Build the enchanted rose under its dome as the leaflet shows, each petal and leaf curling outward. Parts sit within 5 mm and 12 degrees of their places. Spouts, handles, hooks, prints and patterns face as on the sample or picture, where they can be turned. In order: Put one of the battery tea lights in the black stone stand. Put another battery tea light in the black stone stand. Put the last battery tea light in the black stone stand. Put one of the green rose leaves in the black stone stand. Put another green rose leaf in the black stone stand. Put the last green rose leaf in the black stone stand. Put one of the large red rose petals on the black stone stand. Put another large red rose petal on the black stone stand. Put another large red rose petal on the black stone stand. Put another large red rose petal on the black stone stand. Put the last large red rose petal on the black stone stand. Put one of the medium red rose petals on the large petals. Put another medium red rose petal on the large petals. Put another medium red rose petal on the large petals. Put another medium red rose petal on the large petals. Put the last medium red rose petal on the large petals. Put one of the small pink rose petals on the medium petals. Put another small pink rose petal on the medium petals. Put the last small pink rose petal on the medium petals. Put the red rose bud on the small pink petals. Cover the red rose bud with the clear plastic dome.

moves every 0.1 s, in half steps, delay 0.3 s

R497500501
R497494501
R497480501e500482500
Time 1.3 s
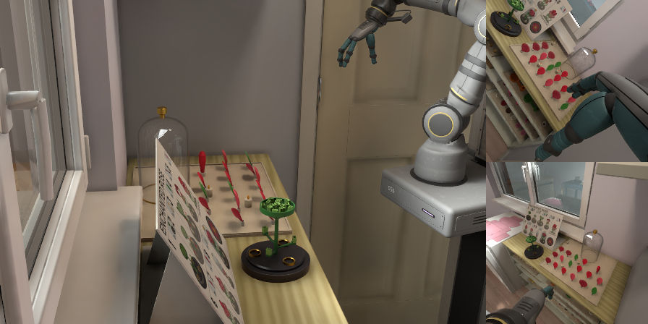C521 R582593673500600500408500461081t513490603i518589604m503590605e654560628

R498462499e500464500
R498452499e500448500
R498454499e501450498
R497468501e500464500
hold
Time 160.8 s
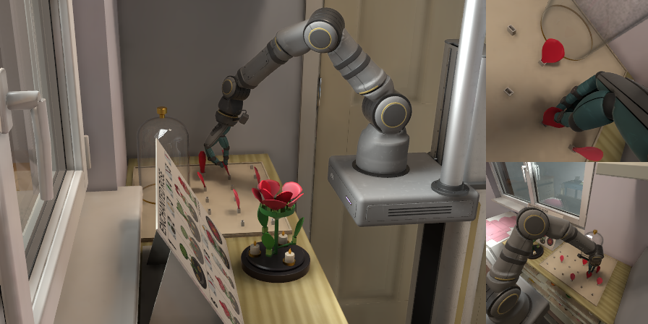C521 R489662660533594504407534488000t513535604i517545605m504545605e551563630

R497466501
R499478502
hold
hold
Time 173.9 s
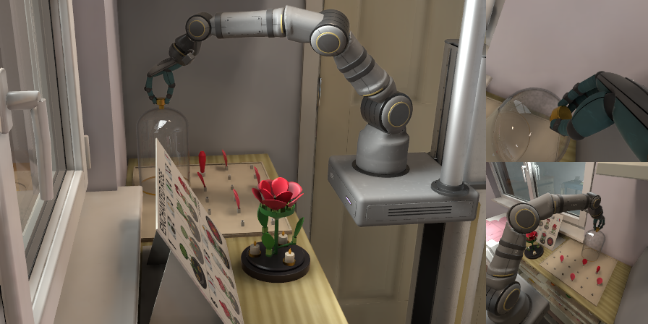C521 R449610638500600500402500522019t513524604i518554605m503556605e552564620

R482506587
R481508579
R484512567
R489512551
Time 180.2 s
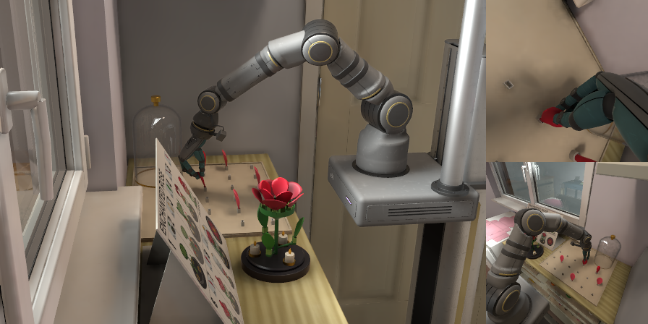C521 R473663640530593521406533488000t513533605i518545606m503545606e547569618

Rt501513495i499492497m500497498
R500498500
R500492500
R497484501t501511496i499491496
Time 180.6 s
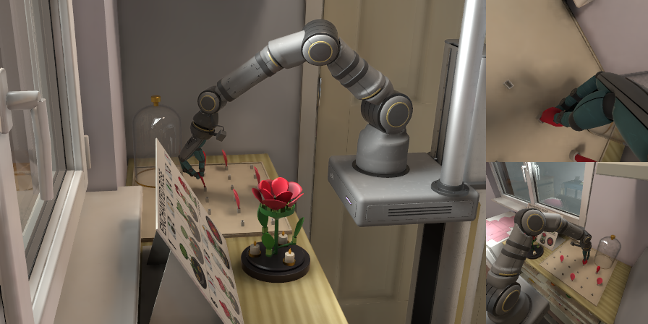C521 R473663640531593521407533488000t513534605i518544606m503546605e547569618

R497472501
R497462501
R497460501
R497466501
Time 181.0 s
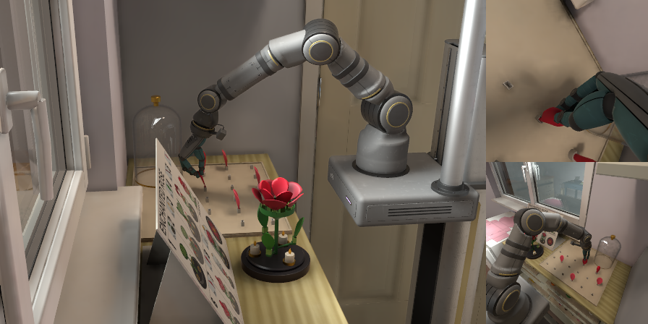C521 R472662640530593521406533488000t513534604i517544606m504546605e547569618

R499478502
hold
hold
hold
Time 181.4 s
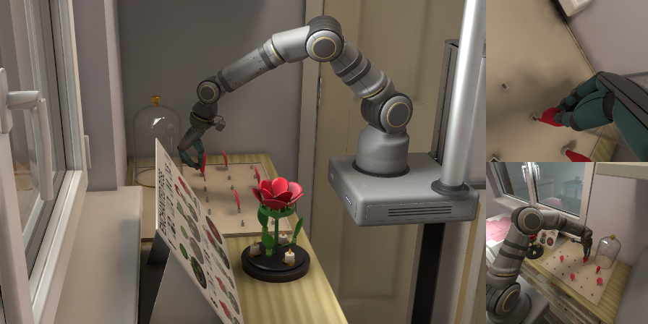C521 R472656640530593521406533488000t512534604i517544606m504546605e549567619

R500500500
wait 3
R500500500
hold
hold
R508494491500490500500
R516488477500478500500
R528476456499460502500
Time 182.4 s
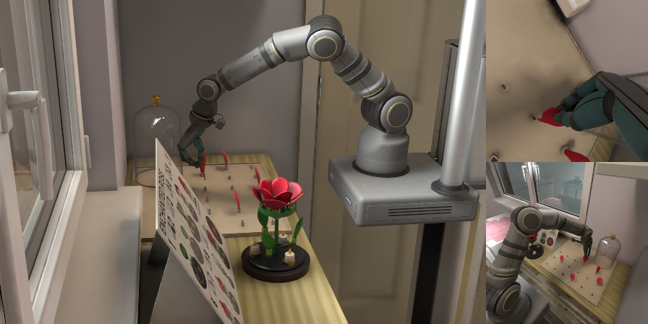C521 R472655640530593521406533488000t512534604i517544606m504546605e549566619

R540468440499444502500
R549460424499430502500
R557454415499420502500t503511496i500492497m500496498
R559452411498414503500
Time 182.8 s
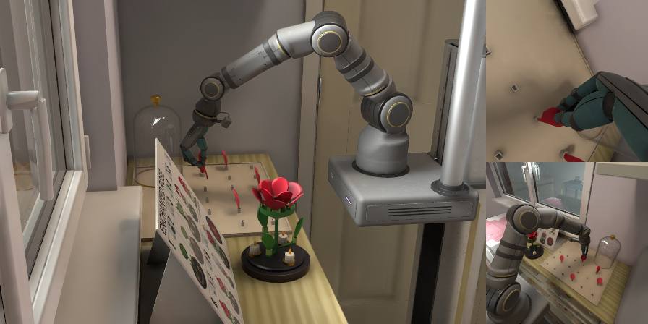C521 R475653635527593525409533476000t512534604i517544606m504546605e552564619

R560450410498412503500
R560450410498412503500
R560450410497414501500
R561452411497414501500
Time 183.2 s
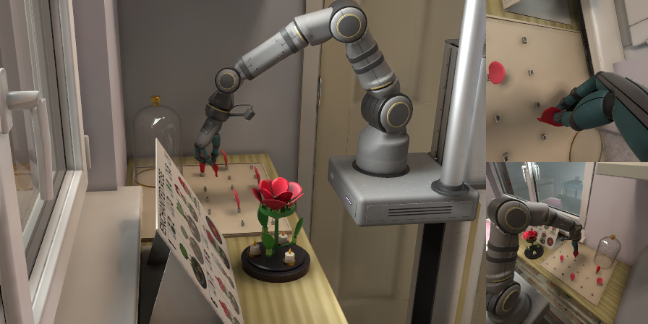C521 R483646622512593534428531438000t513534604i518544606m503545605e562557622

R560452412497414501500
R560452412497412501500
R559450414496412500500
R558450413497412498500
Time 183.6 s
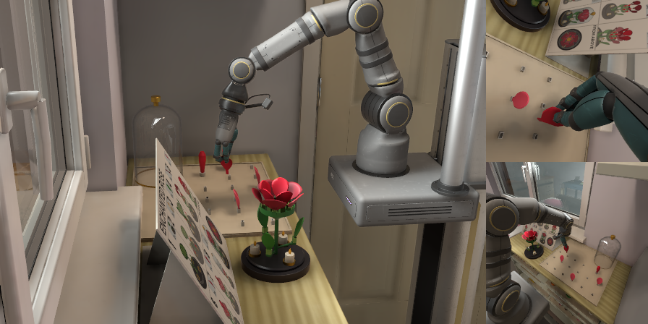C521 R493638607494594534465530411000t513534604i518544606m503545605e571552625

R558450413497414498500
R558452413497414498500
R557452415497414498500
R557452415497412498500
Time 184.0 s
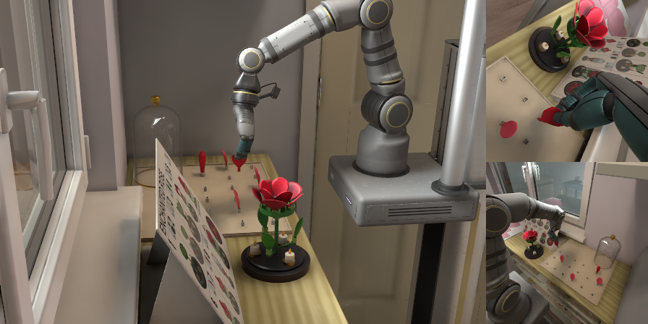C521 R502630593478594526511528405000t513534604i518544606m503545605e576550626

R557452415497412498500
R557452415497414498500
R557450415497414498500
R554450416498414496500
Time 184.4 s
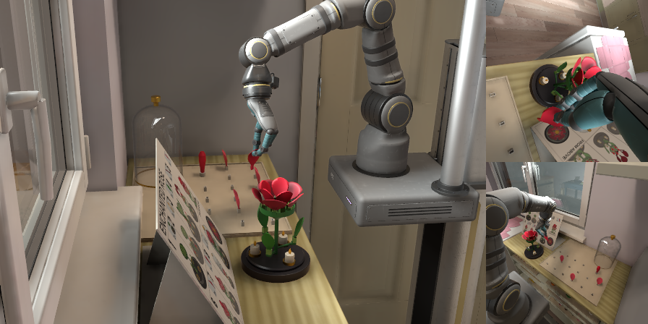C521 R511622578470595511555527421000t513534604i518544606m503545605e577550624

R554454416498414496500e474516457
R554470416498414496500
R552492419499418497500
R538538439499438497500
